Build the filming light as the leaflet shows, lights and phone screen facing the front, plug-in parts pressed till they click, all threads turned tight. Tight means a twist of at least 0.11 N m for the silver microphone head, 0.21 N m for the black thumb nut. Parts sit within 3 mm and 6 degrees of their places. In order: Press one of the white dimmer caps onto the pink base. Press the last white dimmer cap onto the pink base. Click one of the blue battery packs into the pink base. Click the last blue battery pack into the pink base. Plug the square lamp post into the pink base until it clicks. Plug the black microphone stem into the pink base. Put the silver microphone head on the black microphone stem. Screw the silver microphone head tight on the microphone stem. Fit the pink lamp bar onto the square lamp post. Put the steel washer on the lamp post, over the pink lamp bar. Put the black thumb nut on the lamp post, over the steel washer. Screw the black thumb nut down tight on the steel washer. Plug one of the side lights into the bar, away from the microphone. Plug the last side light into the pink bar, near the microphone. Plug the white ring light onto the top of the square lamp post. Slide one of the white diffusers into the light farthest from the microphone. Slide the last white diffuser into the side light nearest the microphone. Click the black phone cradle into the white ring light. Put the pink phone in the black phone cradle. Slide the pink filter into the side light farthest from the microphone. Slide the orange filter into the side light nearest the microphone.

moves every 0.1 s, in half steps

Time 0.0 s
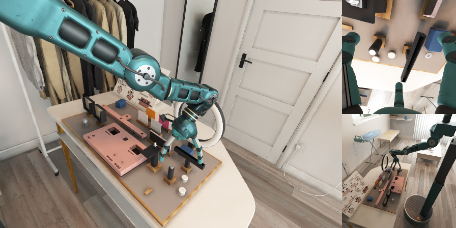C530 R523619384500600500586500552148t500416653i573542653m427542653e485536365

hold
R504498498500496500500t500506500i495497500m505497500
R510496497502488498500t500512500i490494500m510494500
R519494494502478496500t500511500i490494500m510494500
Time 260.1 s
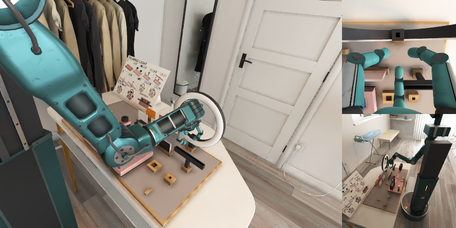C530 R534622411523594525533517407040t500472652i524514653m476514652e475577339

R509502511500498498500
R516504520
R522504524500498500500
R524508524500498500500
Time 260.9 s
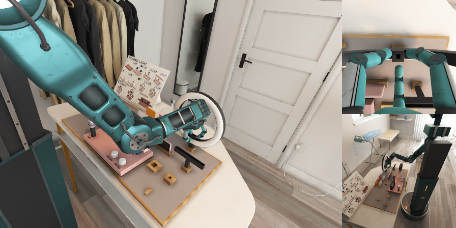C530 R541625419523594525534517408032t500476652i520512653m479512652e483571346

Rt500499500i495497500m504498500
R500500498t500499500i495497500m504498500
Ri500500499m504498500
Rm504498500
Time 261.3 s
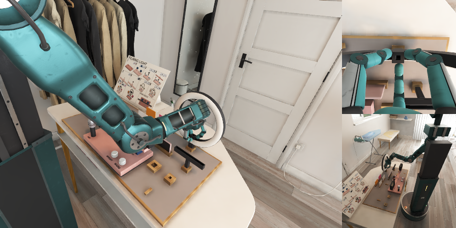C530 R541625419523594526534517408027t500476653i518510653m483510652e483571346

Rm504498500
Rm504498500
Rm504498500
Rm504498500
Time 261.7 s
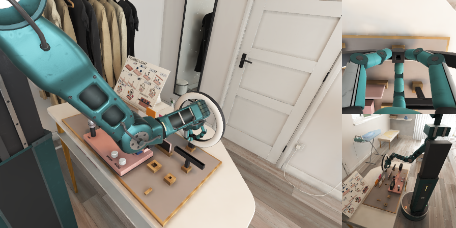C530 R541625419523594526534517408024t500476653i519511652m488507653e483571346

Rt500501500m501499500
Rt500506498i494497497m506496496
Rt500509497i490494496m510494494
Rt500509496i490494495
Rt500510496i489493495m512493493
Rt500511495i487492493m514492491
Rm513492492
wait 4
R502498500
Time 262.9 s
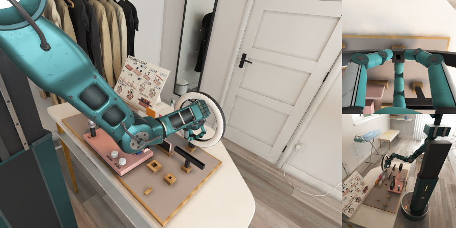C530 R541625419523594525534517408019t500478652i517510651m490506651e483571346

hold
hold
R500498500
hold
R500490500
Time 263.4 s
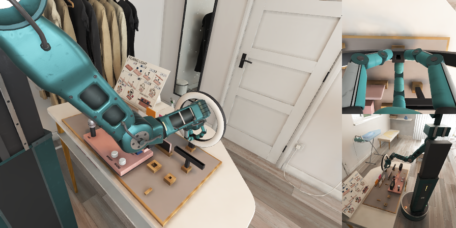C530 R541625419523594525534517408019t500478652i517510651m490506651e483571346

R500478500
R496464500t500512495i486492492
R488450499
R468444499498500498500t500514494i484491491m515491491
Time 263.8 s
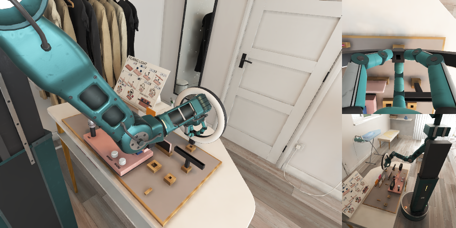C530 R541618419523594526534517408019t500478652i516509651m490506651e482572346

R442442496496500498500t500515493i482490490m517490489
R420446494496502498500t500516492i481489489m518490488
R408450493496502496500
R404454493496502496500
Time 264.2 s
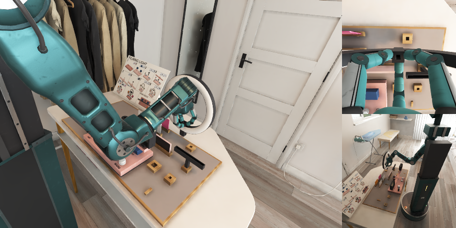C530 R525607418526594523534513407018t500478652i516509651m490506651e473576343

R404456491498502496500
R406456491
R406456493
R404458493498498500500
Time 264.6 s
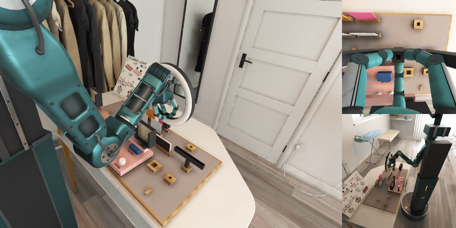C530 R504597416528593522533512407018t500478652i516509651m490506651e463580340

R402460492498496498500
R403462488498496500500
R401466484
R401474482498500504500
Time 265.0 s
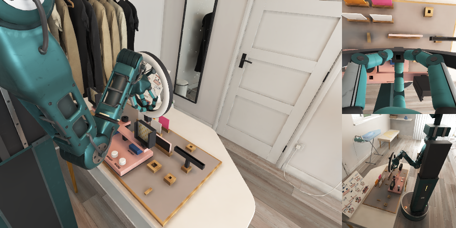C530 R483589414529593522535511407018t500478652i516509651m490506651e455581339

R399484482497500506500
R403494484501502506500
R408506493505504507500
R428514501507506507500
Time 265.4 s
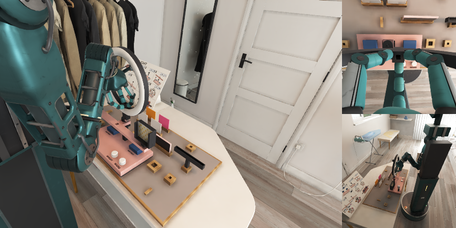C530 R461588411525594522533513407018t500478652i516509651m490506651e449582335

R453514503508504505500
R476510504506502503500
hold
hold
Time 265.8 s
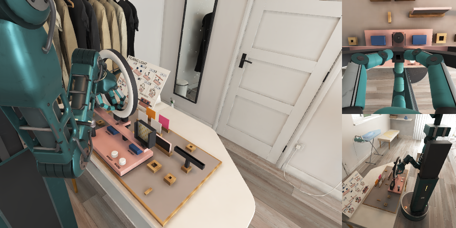C530 R455590412524594525531517406018t500478652i516509651m490506651e447583331

Rm517490489
hold
R500500500500500502500
R500502498498498504500
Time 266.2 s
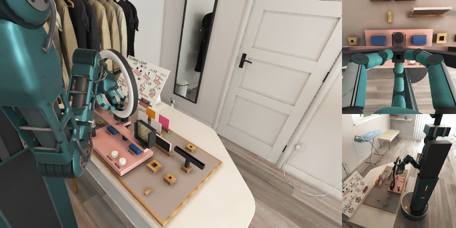C530 R455591412523594525531517406018t500478652i516509651m490506651e447583331

R500504498496498504500
R498506498496498504500
R498508498
R500508498
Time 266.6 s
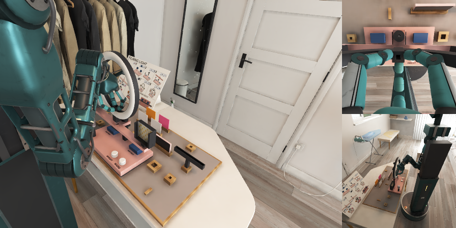C530 R454592411521595523532516406018t500478652i516509651m490506651e448583331

R500508498
R500508498
R500508500
R500508500
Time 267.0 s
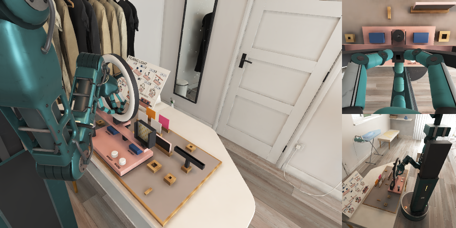C530 R455595411521595523532516406018t500478652i516509651m490506651e448583330

R500504500
hold
hold
hold
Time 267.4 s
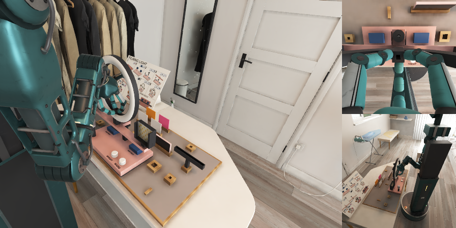C530 R455595411521595523532516406018t500478652i516509651m490506651e448583329

R498504498
R498510498
R500512500i480489488m516490489
R500518500
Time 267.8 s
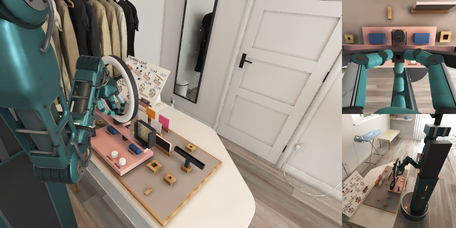C530 R454596411521595524532517407018t500479651i516509651m490506651e448583328

R500524498
R500530500496500502500
R500532500i482489490m518489487
R500532500
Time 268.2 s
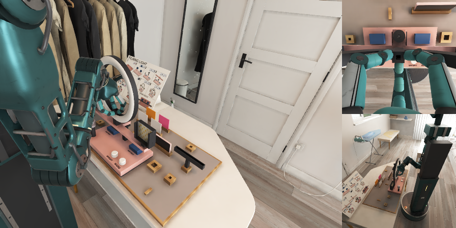C530 R454596411521594526532518407018t500479651i516509650m490506651e448584327

R500524500
R500516500
R500506500
R500500500t500512495i486492493m514492491
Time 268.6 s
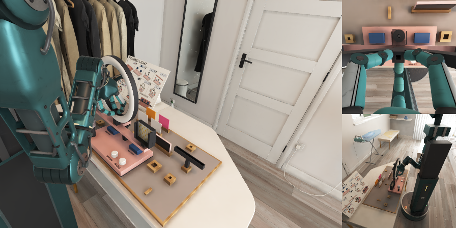C530 R454596411521595524532516407018t500479651i516509650m490505651e448584328

R500498500t500504499i495497498m505497498
Rt500499500i500500499m499500500
Ri501500500
Rt500499499i501501499m499501499
Rt500498499i501501499m498501499
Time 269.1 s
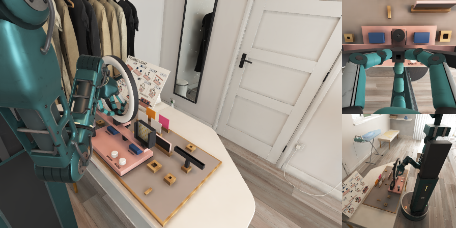C530 R454596411520595523532516406022t500476651i518511651m489507651e448584329

Rt500495500i504502500m494503500
Rt500494501i506504501m489506501
Rt500496501i505503502m489506501
Rt500500501m492504501
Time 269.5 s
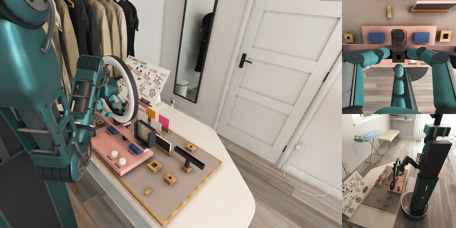C530 R454596411520595523532516406037t500471652i523513651m480512652e448583329

hold
Rt500500501m500500501
Rt500504498i494497498m506496498
Rt500508497i489494496m511494496
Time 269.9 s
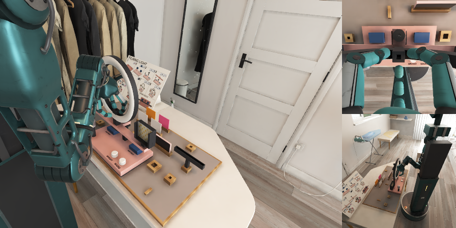C530 R454596411520595523532516406033t500473651i521512651m480512651e448583329

Rt500507498i492495497m508496497
Rt500497502i506503502m494504502
Rt500494502i508505503
Rt500494502i508505503
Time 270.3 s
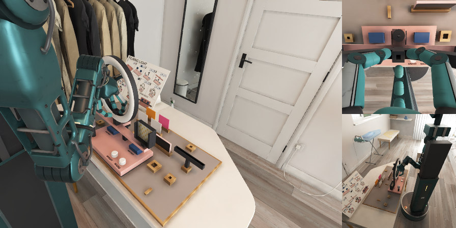C530 R454596411520595523532516406036t500473652i522513651m477513652e448583329

R500502500
Rt500497501
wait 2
R496496496i504502502
R493490489t500498501
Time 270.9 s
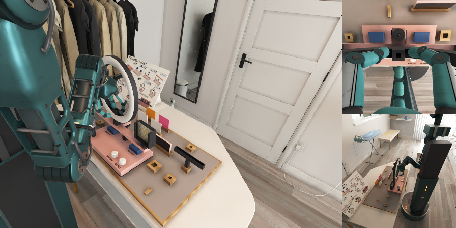C530 R454595410520595523532516406043t500470653i526515653m476514652e448583329

R486488483t500501500i501501501
R480492480i498499499
R478494478500500498500t500502499
R480494478
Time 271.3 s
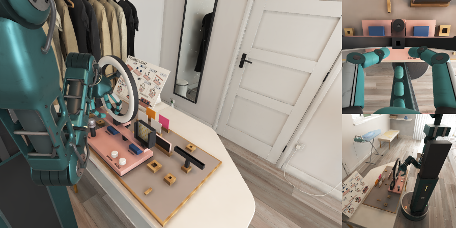C530 R450593406521595523532516406041t500471653i525515653m476514652e447584326

R480494478
R480496478t500503500i497498500m502499500
R476494478t500505500i495497500m504498500
R470492477500498502500
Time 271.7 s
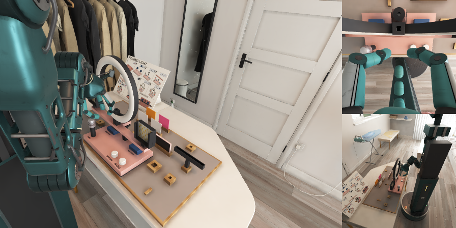C530 R445592401521595523532516407034t500475652i522513653m478513652e447584323

R455484488502490504500t500504500i496498500m504498500
R440476502503482508500t500504499i495497498m505497498
R431466523505474511500t500511495i486492493m514492493
R427458543507468513500t500501499i497499499m502499499
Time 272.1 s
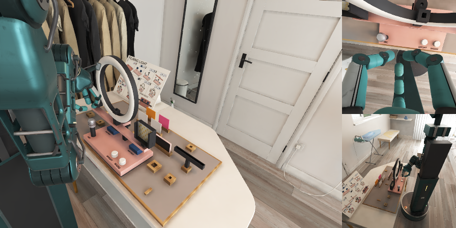C530 R431586403511595529545521413014t500484650i512507649m487507649e445584327

R432450556509466515500t500505498i493496497m507496497
R442444561511466515500t500495503i507504504m494504504
R454436562515468514500
R462428563519470514500
